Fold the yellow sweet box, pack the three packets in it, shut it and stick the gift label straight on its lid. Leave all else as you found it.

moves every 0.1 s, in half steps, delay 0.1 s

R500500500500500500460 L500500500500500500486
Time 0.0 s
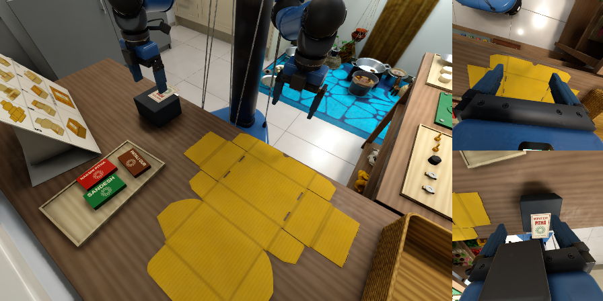C551 R445598393500600500418500557094e457553471 L549598366500600500582500443094e552564442

R507500505498500496460 L480500524495484507500
R515502515491500489460 L452502563487462515500
R520502520488502483500 L434502589488448521500
R520500524488502483460 L429500597490444521500
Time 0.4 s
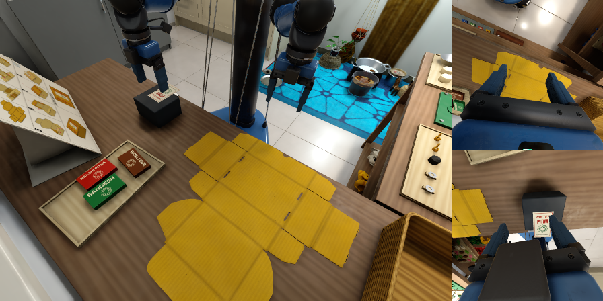C551 R447599395505600496418507557079e457554474 L542599374493600494591504459080e552565451

R522502522486500483460 L431502595494444521500
R522504518486500483460 L432504593498444520500
R522504518488502483460 L432506591500444520500
R524502518488502483470 L432506593502444518500
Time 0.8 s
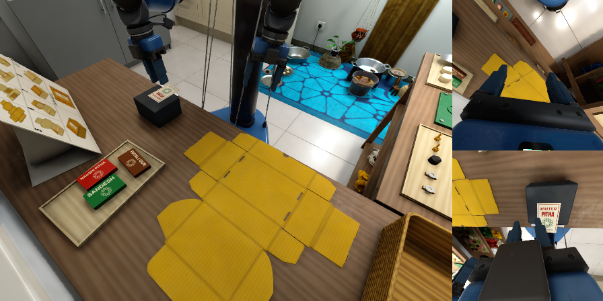C551 R452599400518597486421523557023e457558483 L526599395484597484599517500080e558563476

R522502518488500483500 L438504590503446516500
R518502516491500485500 L443502582505452514500
R518502516491500487500 L445504577505456512500
R517502514491502487500 L447504573507456509500
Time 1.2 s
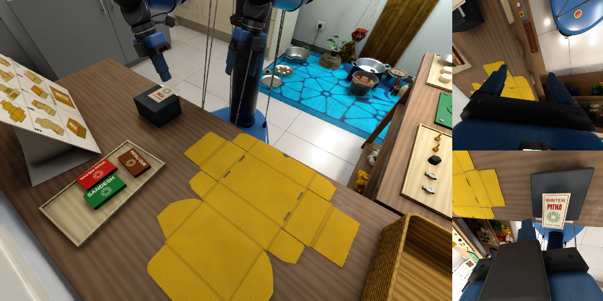C551 R456600403529593478425536555000e458561491 L513600414481596479589526538080e576557485

R515502513491502487500 L449504573507456509500
R515502515491500487500 L447504575509454507500
R518500516489500485500 L444506584512452503500
R518500516491500487500 L451504575514458501500
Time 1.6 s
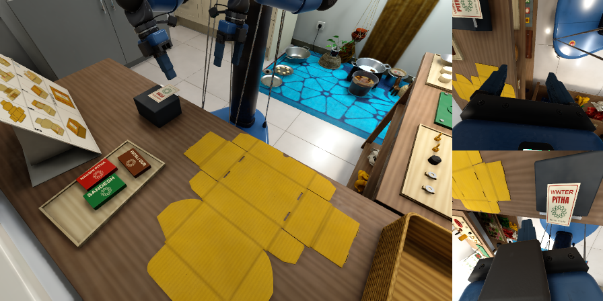C551 R460600407539588472429548552000e459563498 L502601431483596478569528567080e588557469

R509500509495500492500 L472502541508476501500
hold
hold
hold
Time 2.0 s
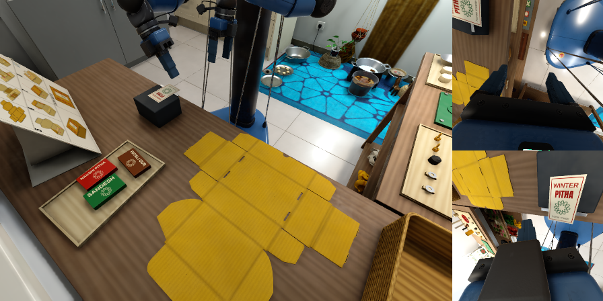C551 R461600408543585469432553550000e459564502 L497602439486597480557524578080e583560459

L500498500
hold
B501503500
B503510499
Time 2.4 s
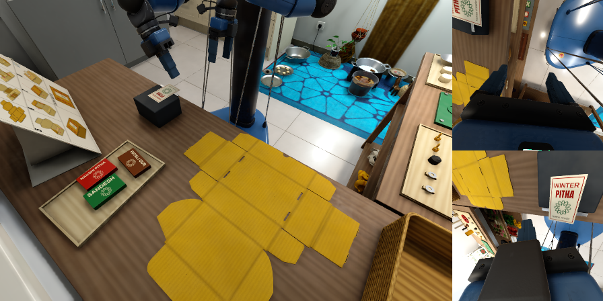C551 R462600408543585469432553550000e460564502 L497601438485597480558524578080e584560459

B506520498
B509529498
L505502493 B511537498
B513544497
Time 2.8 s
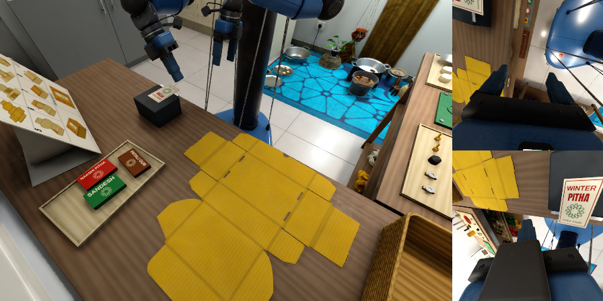C551 R467600401543585468432553551000e464564496 L502601431486597480558525578080e588560453

B515550496
B517555496
B518559496
B519562495
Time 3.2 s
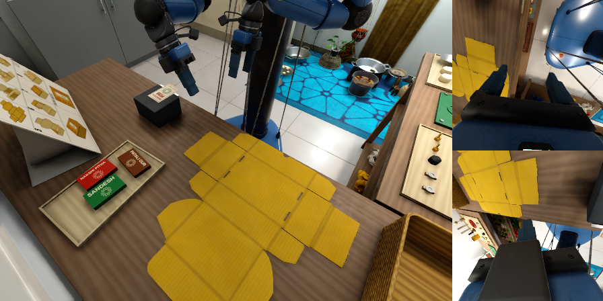C551 R483600380542585468433553552000e482564474 L519601410485597481559524577080e606560429

B519564495
B520565495
B520565495
B519563496
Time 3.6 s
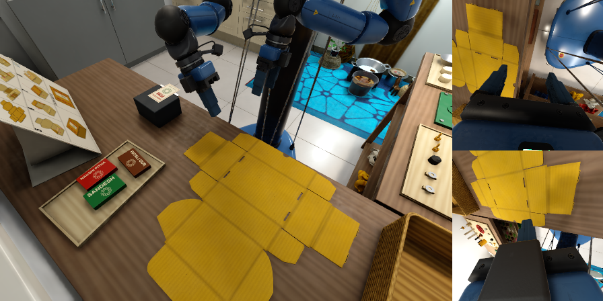C551 R498600360542585467433553553000e496564456 L534601389485597481560524576080e619560410

B518561496
B517557496
B516552496
B514546497
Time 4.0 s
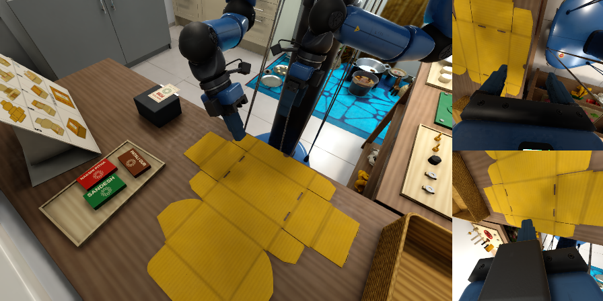C551 R513600338541585467434553553000e513564434 L549602367484597481561524575080e635560386

B512539497
B509531497
B507523498
B504515499
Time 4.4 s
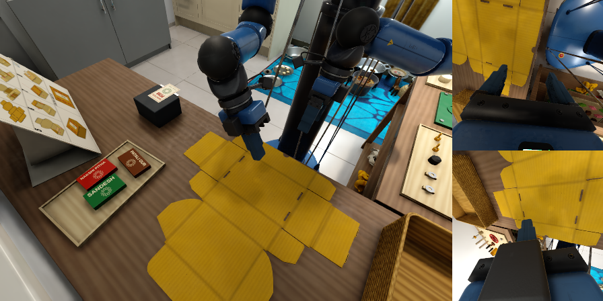C551 R522601325541585467434553554000e523564420 L559602353484597482562524575080e645560371

R497498505
hold
hold
hold
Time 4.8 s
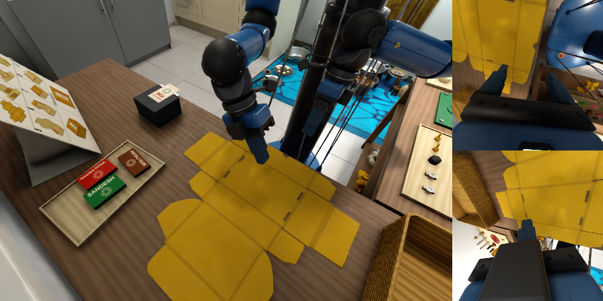C551 R523600323541585466435553554000e526564417 L560601352484597481562524575080e647560368

hold
hold
hold
hold
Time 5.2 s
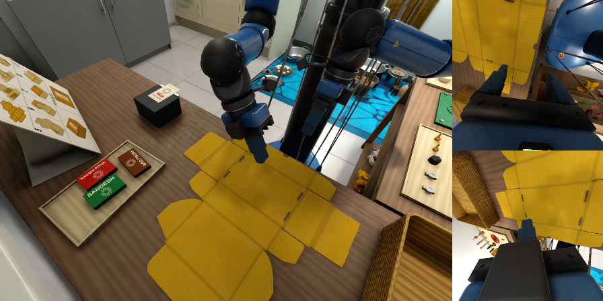C551 R523600323541585466435553554000e526564417 L560602351484597481562524575080e647560368

hold
hold
R500502500 L500502500
R500514500e500514500 L500514500e500514500
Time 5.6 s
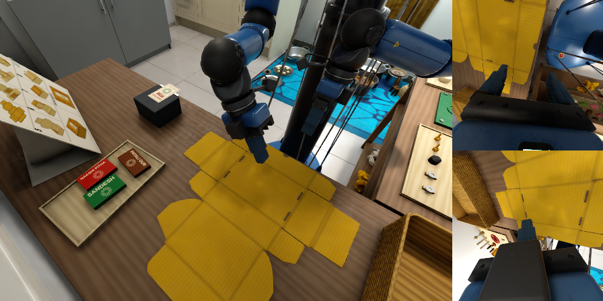C551 R523600323541585466435553554000e526564417 L560601351484597481562524575080e647560368

R500530500e500532500 L500530500e500532500
R500544500e500542500 L500544500e500542500
R500552500e500542502 L500552500e502542500
R500548500e500542502 L500548500e502540500
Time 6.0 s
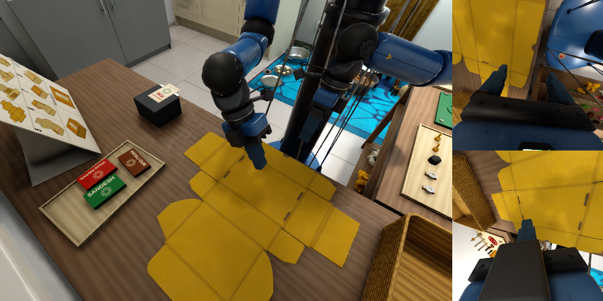C551 R523610323541585466435553554000e526572417 L560611351484597481562524575080e648568368

R500542500e500540500 L500542500e500540500
R500536500e500540500 L500538500e500540500
R500536500e500540500 L500538500e500540500
R500534500e500540500 L500534500e500540500
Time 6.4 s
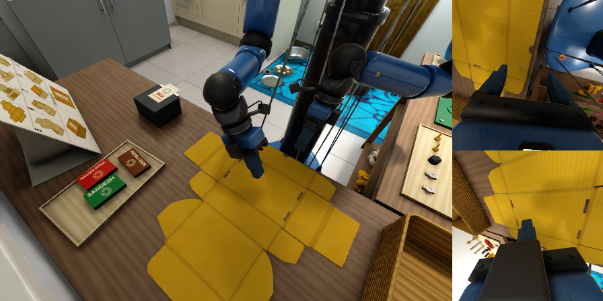C551 R523618323541585466435553554000e526579417 L560619351484597481562524575080e648574368

R500524500e500538498 L500522500e498538500
L500508500
hold
hold
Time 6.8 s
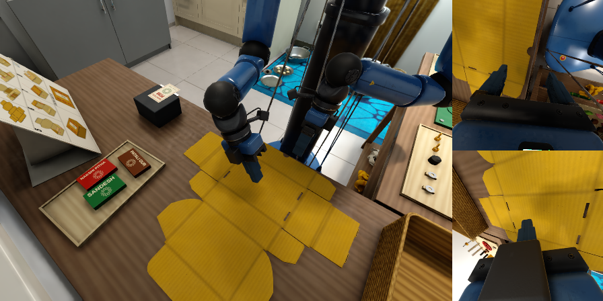C551 R523622323541585466435553554000e526586417 L560623351484597481562524575080e647582368

hold
hold
R496530501 L498518498
R494558499500502500500 L493536497
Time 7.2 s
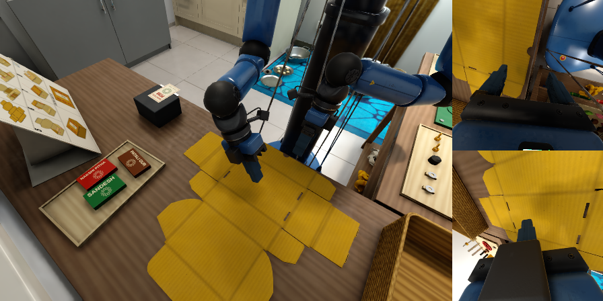C551 R523622323541585466435553554000e526586417 L560623351484597481562524575080e647582368

R494568499 L493544495
R496562501 L493542495500502500500
R498538502 L495542497
R503512506 L497538496
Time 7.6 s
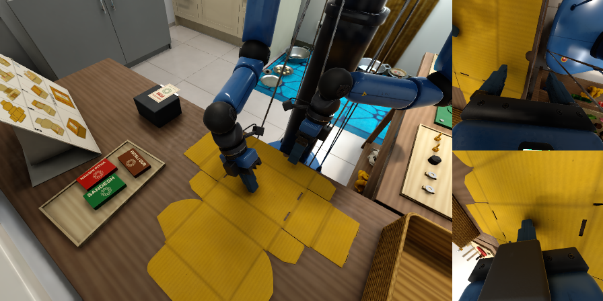C551 R522636323541585466435553554000e526586418 L558633350485597481562524574080e647582368

R522510527 L497524496
R540510551 L497508496
R533510544 L490500489
R517512522 L483496482
